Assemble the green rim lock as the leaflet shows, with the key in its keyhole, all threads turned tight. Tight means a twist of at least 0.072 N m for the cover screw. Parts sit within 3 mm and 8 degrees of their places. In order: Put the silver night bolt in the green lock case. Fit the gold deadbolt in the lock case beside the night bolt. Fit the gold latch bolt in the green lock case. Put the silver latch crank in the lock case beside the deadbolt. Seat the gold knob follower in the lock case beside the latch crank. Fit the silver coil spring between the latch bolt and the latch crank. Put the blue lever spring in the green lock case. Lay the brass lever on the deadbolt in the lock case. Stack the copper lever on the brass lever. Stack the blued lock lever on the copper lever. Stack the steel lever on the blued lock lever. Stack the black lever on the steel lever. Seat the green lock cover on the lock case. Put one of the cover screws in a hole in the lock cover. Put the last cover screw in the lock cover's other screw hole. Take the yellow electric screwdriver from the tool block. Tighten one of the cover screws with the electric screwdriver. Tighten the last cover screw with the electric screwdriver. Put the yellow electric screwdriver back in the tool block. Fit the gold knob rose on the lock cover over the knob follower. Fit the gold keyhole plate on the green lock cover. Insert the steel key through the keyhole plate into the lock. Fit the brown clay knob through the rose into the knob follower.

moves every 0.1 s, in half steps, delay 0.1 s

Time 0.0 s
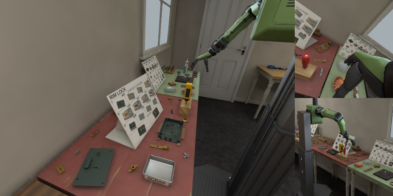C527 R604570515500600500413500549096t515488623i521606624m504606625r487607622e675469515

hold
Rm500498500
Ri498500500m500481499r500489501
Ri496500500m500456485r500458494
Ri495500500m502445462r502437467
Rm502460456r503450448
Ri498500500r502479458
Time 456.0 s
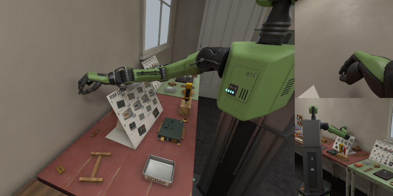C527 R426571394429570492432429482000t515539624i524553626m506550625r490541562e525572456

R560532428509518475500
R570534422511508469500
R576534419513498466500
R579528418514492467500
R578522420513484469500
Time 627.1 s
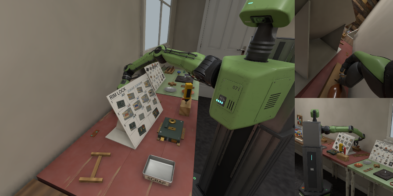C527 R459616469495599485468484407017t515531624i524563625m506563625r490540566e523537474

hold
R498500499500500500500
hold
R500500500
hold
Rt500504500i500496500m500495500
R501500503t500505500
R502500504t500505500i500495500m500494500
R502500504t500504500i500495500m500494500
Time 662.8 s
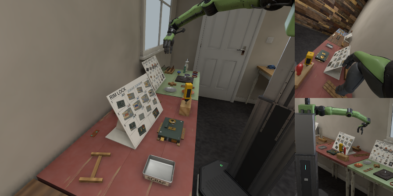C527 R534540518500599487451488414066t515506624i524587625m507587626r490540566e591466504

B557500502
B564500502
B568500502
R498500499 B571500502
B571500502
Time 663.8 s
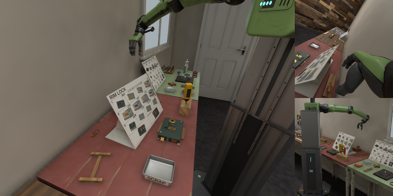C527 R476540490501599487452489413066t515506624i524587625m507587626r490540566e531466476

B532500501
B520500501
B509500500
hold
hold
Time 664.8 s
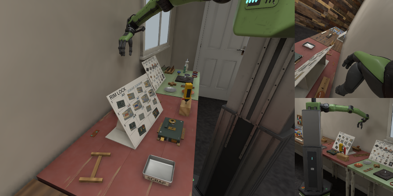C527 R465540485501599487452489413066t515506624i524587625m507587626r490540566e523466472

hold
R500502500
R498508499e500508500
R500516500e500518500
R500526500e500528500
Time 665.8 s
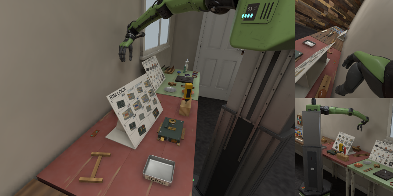C527 R465552485500599487452489413066t515506624i524587625m507587626r490540566e523479472

R500550500e502548501
R499548502e500546500
R497548501e500546500
R498548499e500546500
R500550500e500548500
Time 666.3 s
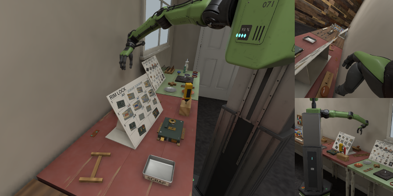C527 R465565485500599488452489413066t515506624i524587625m507587626r490540566e523491472

R499550502e500548500
R499550502e502548501
R499548502e500548500
R500548500e500548500
R498548499e500546500
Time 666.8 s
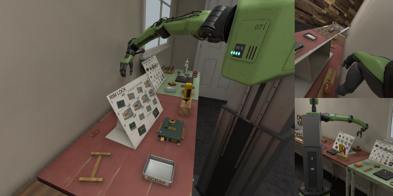C527 R466578485500599488452489413066t515506624i524587625m507587626r490540566e523504472

R497548501e500546500
R499546502e500546500
R499548502e500548500
R500550500e500548500
R498550499e500548500
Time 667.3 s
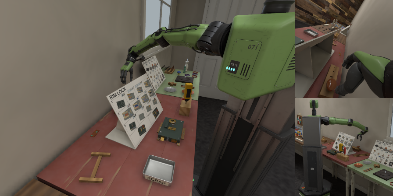C527 R466590485500599488452489413066t515506624i524587625m507587626r490540566e523516472

R499548502e500548500
R499546502e500546500
R499548502e500548500
R498548499e500548500
R498544499e498546499
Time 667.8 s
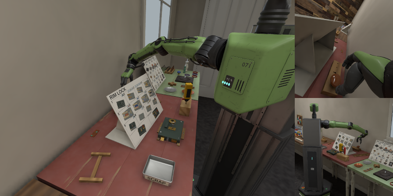C527 R466603485500599488452489413066t515506624i524587625m507587626r490540566e523529472

R500536500e498544499
R499524502e498532499
R500514500e500518500
hold
hold
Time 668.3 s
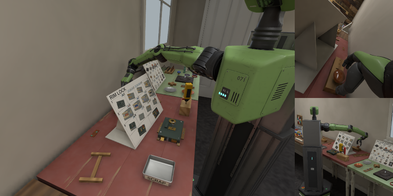C527 R465609485501599487452489413066t515506624i524587625m507587626r490540566e523536472

hold
hold
R499500497
R497492494502496497500
R492486486505492491500
R488494477509486492500
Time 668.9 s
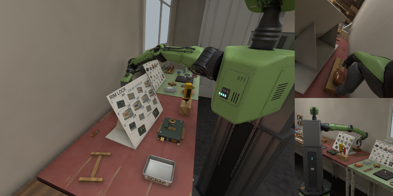C527 R465608484503599489454491412066t515506624i524587625m507587626r490540566e521534471

R486510471512482495500
R491532479512486502500
R498548492511492509500
R502544501508498509500
R502528501505500507500
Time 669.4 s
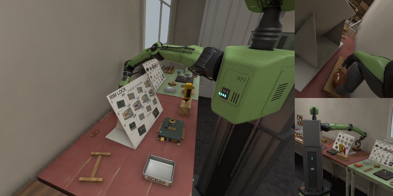C527 R463616481501600499463500407066t515506624i524587625m507587626r490540566e518533469

R500516500504500505500
R499512497
hold
R500502500
hold
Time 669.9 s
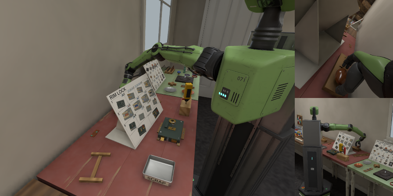C527 R463618480500600500463500407066t515506624i524587625m507587626r490540566e519533470

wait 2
R501500503500500500500t500506500i500495500m500495500
R501500505
Ri500495500m500495500
R502500501500500500500t500505500i500495500m500495500
Ri500495500m500495500
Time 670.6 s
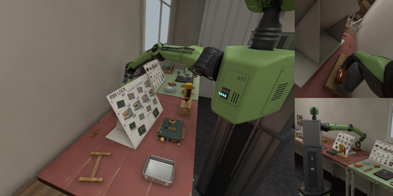C527 R463618481500600501463501407053t515513624i524581625m507581626r490540566e519533470

Rt500504500i500495500m500495500
Rt500499500i500495500m500494500
Ri500499500m500499500
Rt501508500i500498500m500497499r500500499
Rt501517498i499495499m500495498r500500497
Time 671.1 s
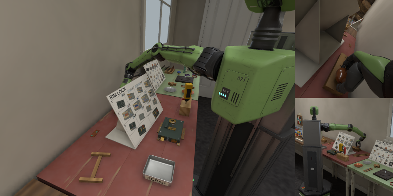C527 R463619481500600501463501407048t515514624i524576625m507576626r490540566e519533470

Rt501522496i499491498m500491497
Rr500500497
Rt501521496i499489498m499489497r500500497
Rr500500497
Rr500500497
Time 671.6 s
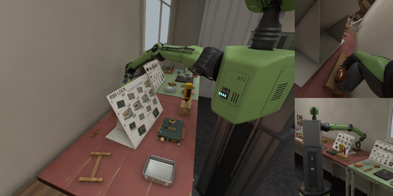C527 R463619481500600501463501407044t515517624i524575625m506576625r490540561e519533470

Rr500501497
hold
R498496499r500501498
hold
Rr500501498
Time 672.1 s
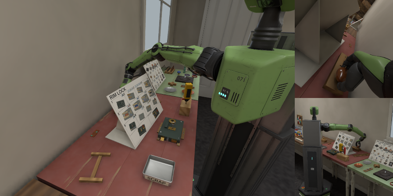C527 R463618481500600501463501407044t515517624i524575625m506575625r490541558e519533470

R500498500
hold
R500494500
R500480500e500482500
R501464498e500466500
R501454498e500454500
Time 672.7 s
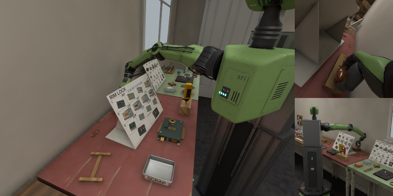C527 R463615482500600501463501407043t515517624i524575625m506575625r490542556e519530470

R502458497e500458500
R501470498e500470500
hold
hold
hold
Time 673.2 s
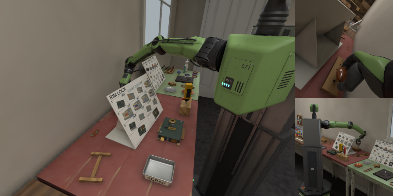C527 R463609481500600501463501407043t515517624i524575625m506575625r490542556e519524470

hold
hold
R500492500
R499488502498500499500
R499484502
R497480498497500498500
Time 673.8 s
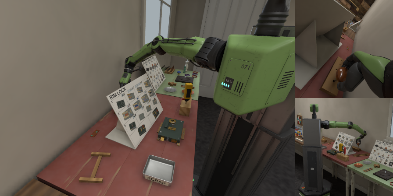C527 R463607482500600499463500407043t515517624i524575625m506575625r490542556e519524470

R490472485493504496500
R478468469490508494500
R462474441488514493500
R451484417487518495500
R446490405485522498500
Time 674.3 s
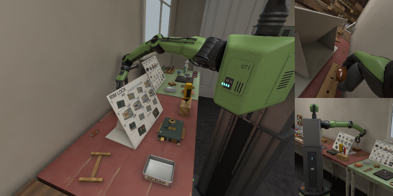C527 R456601470505599491455494411043t515517624i524575625m506575625r490542556e516521468

R447492403486524501500
R447492403486526504500
R448488401489526507500
R450484402488526509500
R453480401489526512500
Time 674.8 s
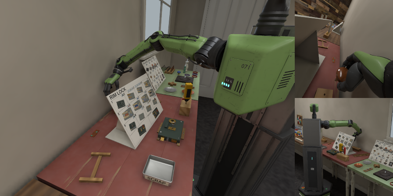C527 R443599445499598479437483424043t514517624i524575625m506575625r490542556e516517468

R454476402488528514500
R456468403489530515500
R462460405488532516500m501491498r500501499
R469452409487532518500
R476446417488532521500
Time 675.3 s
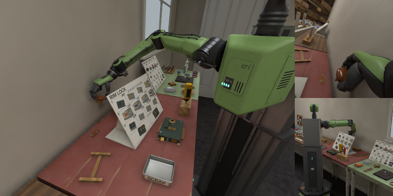C527 R432590421481594473423468445043t514517624i524575625m506575625r490543555e518515469

R483442426488534521500
R489438434488534521500
R498436443490532522500
R505434452490532522500
R511432460491532520500
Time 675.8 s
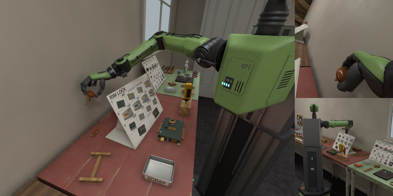C527 R429573404454585474418448475043t514517624i524575625m507575625r490543555e520518471

R519432471492532518500
R523434481493530517500
R522448490494524515500
R519462495494518510500
R512480500497510505500
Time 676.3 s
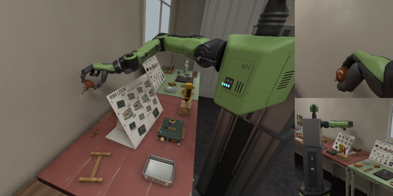C527 R434560400440578480422438495043t514517624i524575625m507575625r490543555e522521472

hold
hold
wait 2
R500488500e502494501
R501472498e502478501
R503460499e500464500
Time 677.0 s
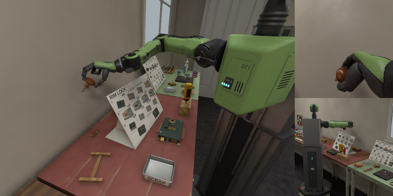C527 R434557401439577481422437496043t514517624i524575625m507575625r490543555e522518472

R503462499e500464500
R500472500t503521496e498476499
R500488500e498490499
Re498498499
hold
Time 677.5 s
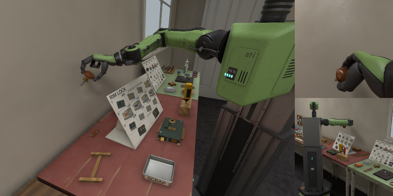C527 R434551401439577481422437496043t515517624i524575625m507575625r490543555e522513472

hold
hold
B495500502
B485500505
B472500509
B461500512
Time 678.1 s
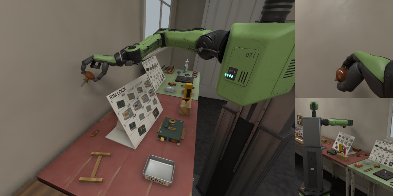C527 R438551401440577481422438495043t515517624i524575625m507575625r490543555e526513473

B450499516
B442499519
B435499520
B432499520
B430499522
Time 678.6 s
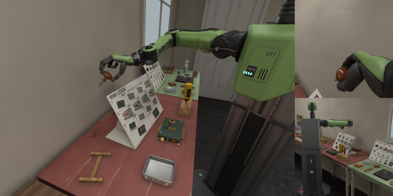C527 R460551404441577477422438491043t515517624i524575625m507575625r490543555e546513482

R503496499 B432498522
B436499521
B443499518
B452499514
B463499512
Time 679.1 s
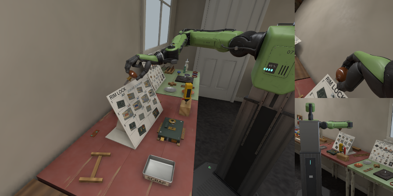C527 R487550408442577473424437485043t515517624i524575625m507575625r490543555e565513492

R497502498 B475500507
B488500502
hold
hold
hold
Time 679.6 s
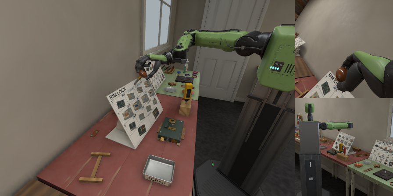C527 R494551410443577472424437484043t515517624i524575625m507575625r490543555e570513495

hold
hold
hold
hold
R512520502499504495500
